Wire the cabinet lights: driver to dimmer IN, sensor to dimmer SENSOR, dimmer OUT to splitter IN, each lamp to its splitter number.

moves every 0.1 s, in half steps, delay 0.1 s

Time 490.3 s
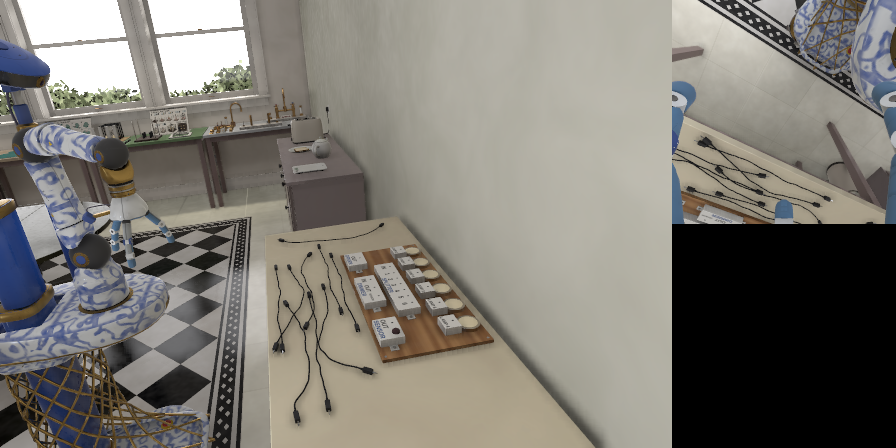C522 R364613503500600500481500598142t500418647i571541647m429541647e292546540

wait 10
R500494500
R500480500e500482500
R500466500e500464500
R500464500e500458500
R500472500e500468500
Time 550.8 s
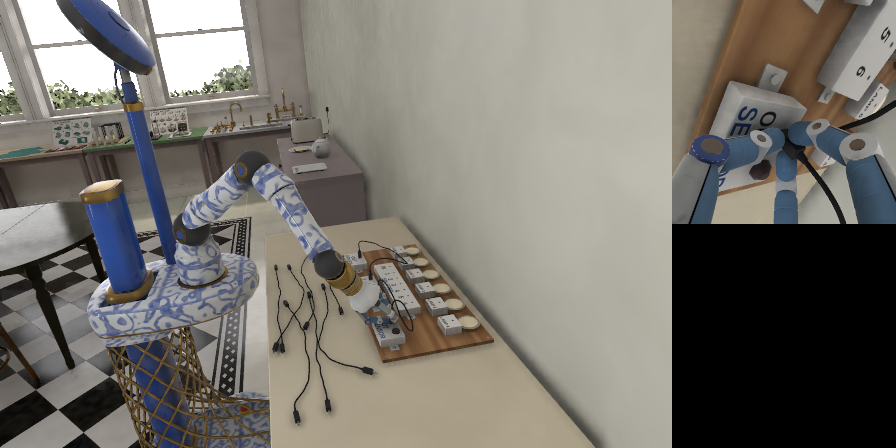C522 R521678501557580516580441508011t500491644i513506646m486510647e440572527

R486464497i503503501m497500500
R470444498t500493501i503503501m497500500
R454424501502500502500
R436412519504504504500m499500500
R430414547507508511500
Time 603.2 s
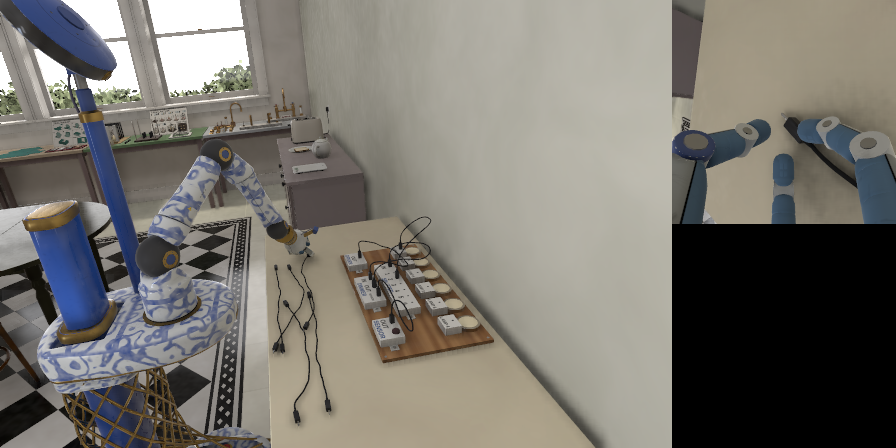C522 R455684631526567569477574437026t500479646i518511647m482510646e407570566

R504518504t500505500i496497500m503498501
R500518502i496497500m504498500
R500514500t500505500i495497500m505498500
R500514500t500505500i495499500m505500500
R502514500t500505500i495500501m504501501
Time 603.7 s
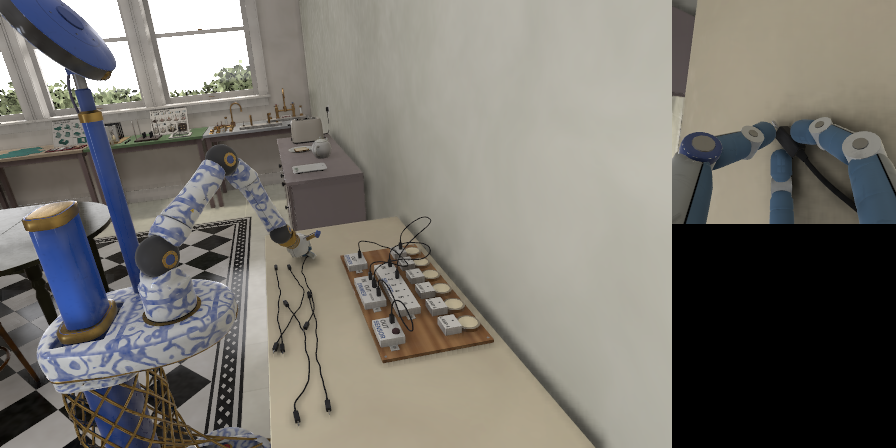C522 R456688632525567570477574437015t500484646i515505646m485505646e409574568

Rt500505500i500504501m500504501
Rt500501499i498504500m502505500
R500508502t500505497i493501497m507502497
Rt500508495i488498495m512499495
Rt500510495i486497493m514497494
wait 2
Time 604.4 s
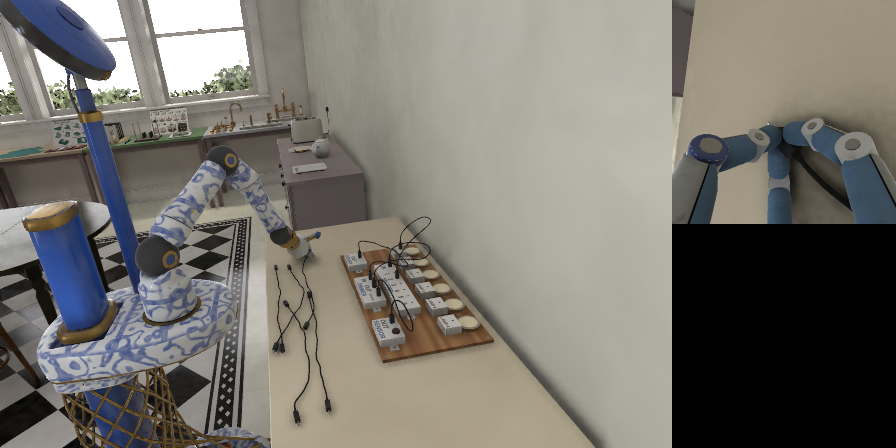C522 R456689632526567570477575437007t500489646i511502645m488501645e409575569

R500496500
R500484500
R500470500
R500462498t500505498i486496493m515496493
R500464500t500504498m515496492
R500470500
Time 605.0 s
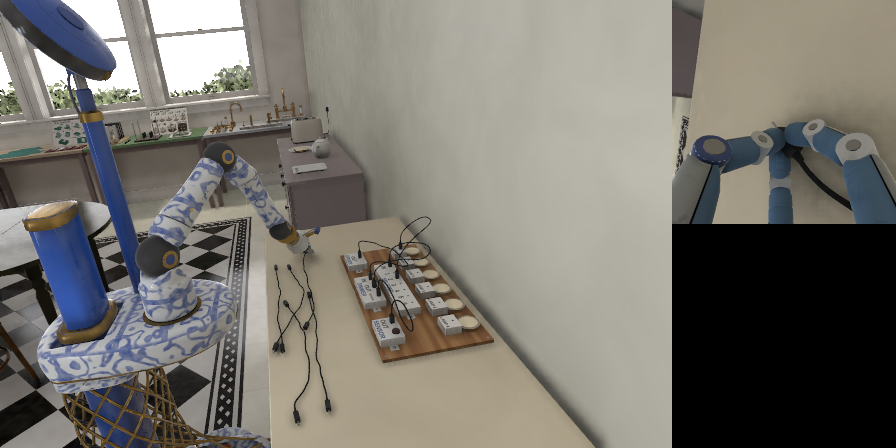C522 R456684632525567570477574437005t500492644i511503645m488503645e408571566

R500480500500498500500i485495492
hold
Rm515496492
hold
R500498498t500503498
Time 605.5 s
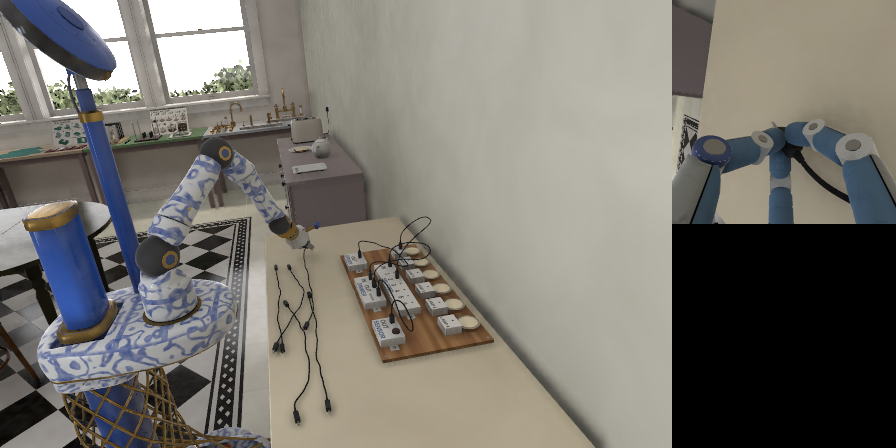C522 R456679632525567570478574437005t500492644i511503645m488503645e407568563

R511482483i484496492
R525462462498496496500
R540440439493484487500t500503499
R547428427488472477500m515497492
R549426425482460467500
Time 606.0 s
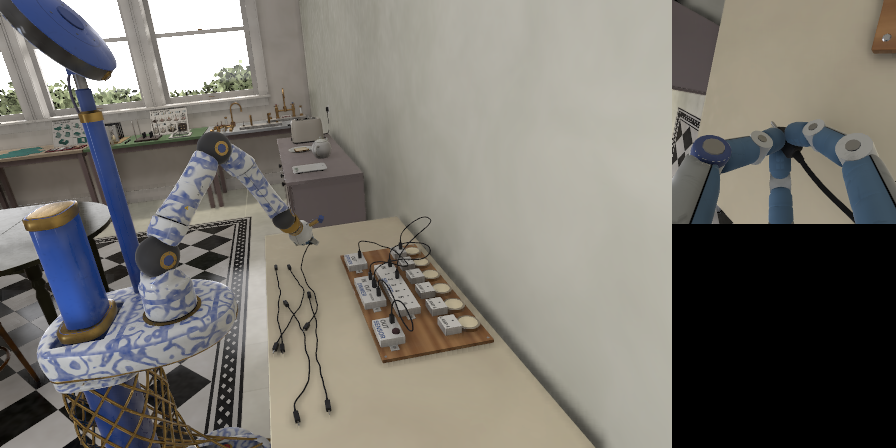C522 R462670623524568570488573433005t500492644i511503646m488503645e409562556

R549432427477450458500
R549440427475448456500m516497492
R551444427477448456500
R553452426477448456500
R557458424475446456500t500502499
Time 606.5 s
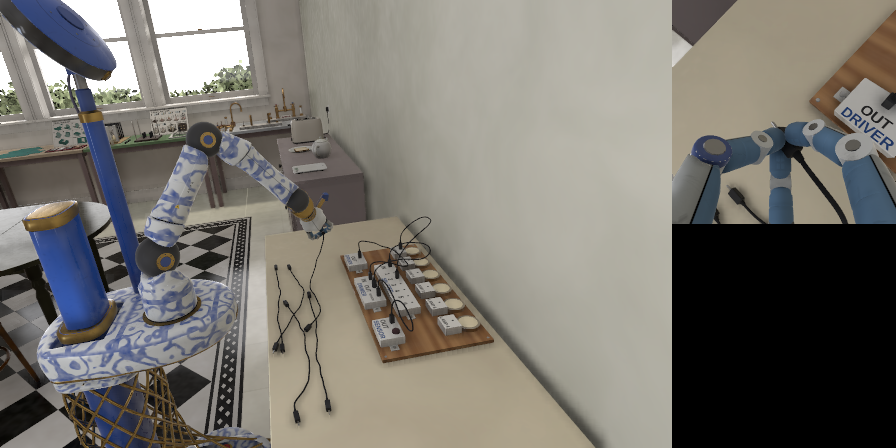C522 R474655606521572566539556427005t500492645i511503646m488503645e408553541

R560464422475446456500e509498483
R560470422477448456500i484497491e513502485
R560474422477448456500
R562478420477448456500
R562482422477450458500i484497492
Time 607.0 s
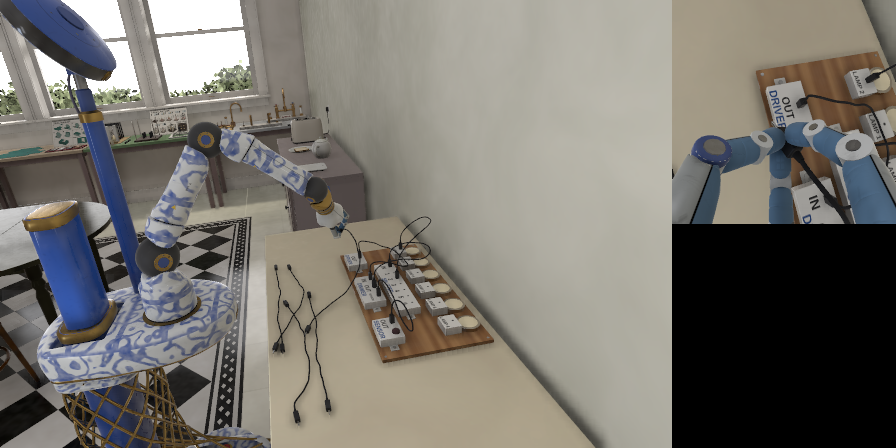C522 R491645583520578560589511456005t500492645i511503645m488503645e411553535

R562482422477450456500
R562482422477448456500
R562480420477448456500m516498491
R562482422477448456500
R564482420477448456500t500501499m517498491
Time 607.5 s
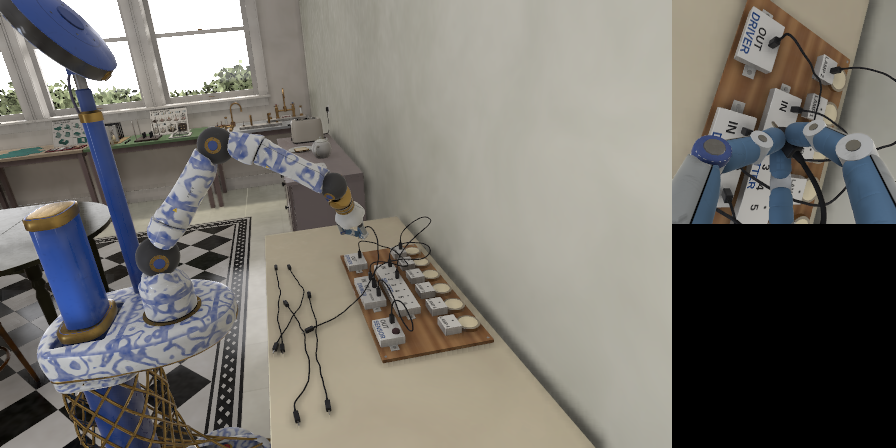C522 R508640561525580554595468504005t500492645i511503646m488503645e418555529

R568484423477448456500e536522474
R569488431477448456500
R573506465477450456500t500506497i486495493m513496494
R576530503481452459500
R556570524486466469500
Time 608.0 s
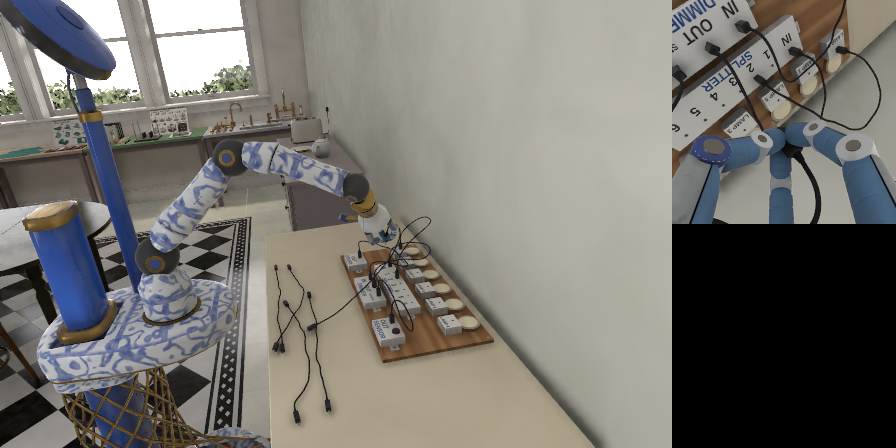C522 R527639546532580551562442552005t500493644i511503646m488503645e429563521

R532604524491480481500
R511612517497492492500m514495493
R503606510e530544504
R500586504500502498500
R500568504
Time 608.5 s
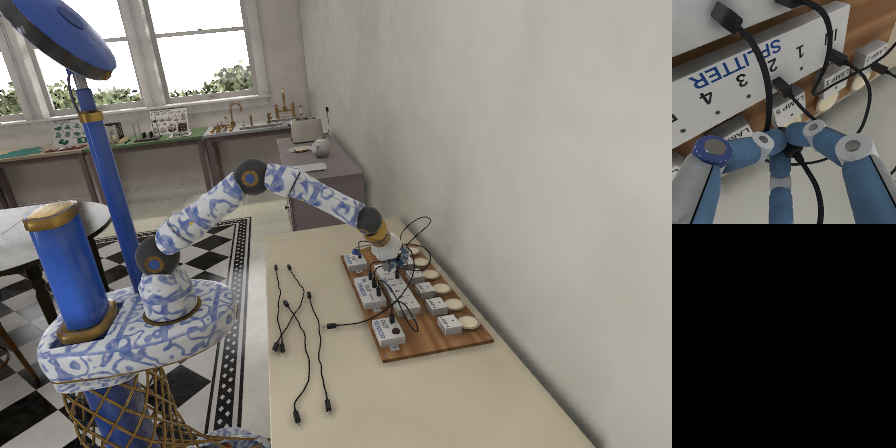C522 R534664550534579552547438563004t500494644i511503646m488503646e440576521

R500538502
R498516502500500500500
hold
hold
hold
hold
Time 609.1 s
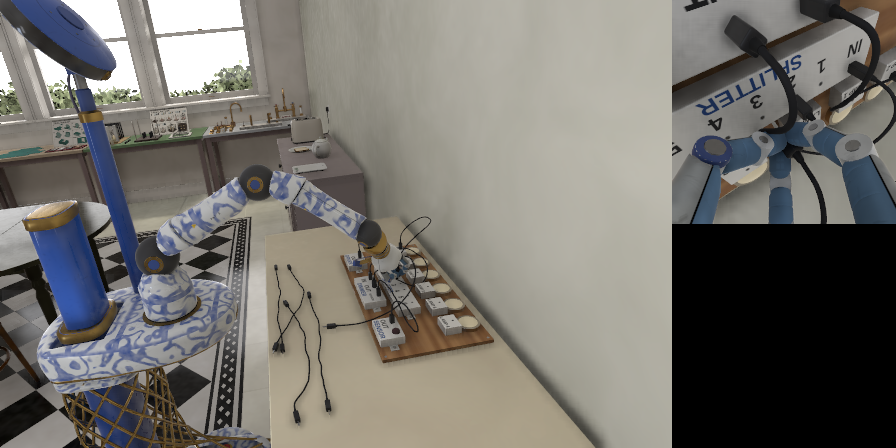C522 R534671551535578551547438563004t500494644i511503646m488503646e443580521

hold
R498498498
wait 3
R502510498498500500500
R504520496496500500500
R506518496
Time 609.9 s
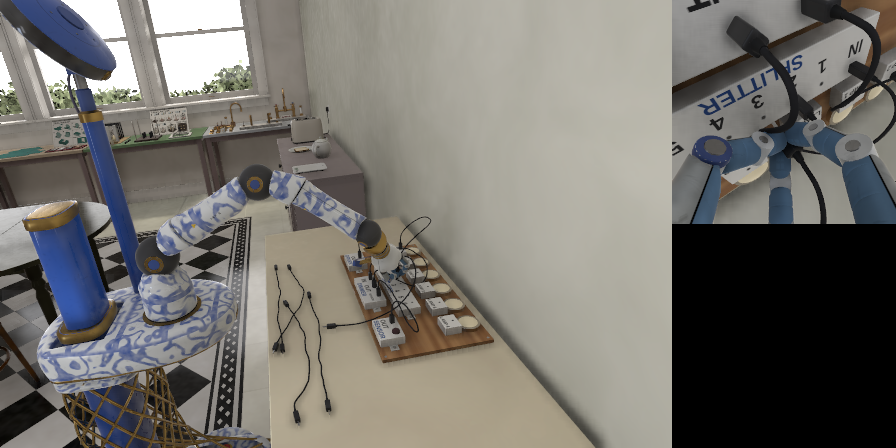C522 R534672550535579551547438563004t500494644i511503646m488503646e443581521

R506512500
R504512500
R500514500
R500510500
Rt500505498
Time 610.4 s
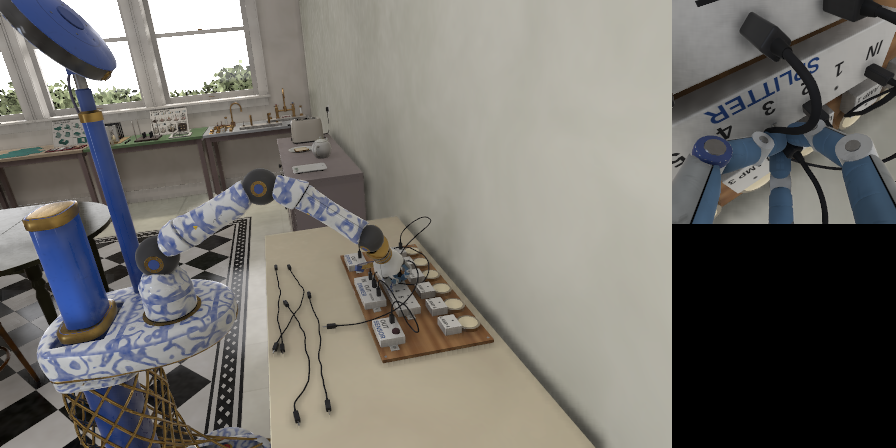C522 R535676550535579550547439564004t500494644i511503646m488503646e445583521

hold
hold
hold
R498506498t500507496i483493490m517494490
R498510498t500508496i482492490m518493490
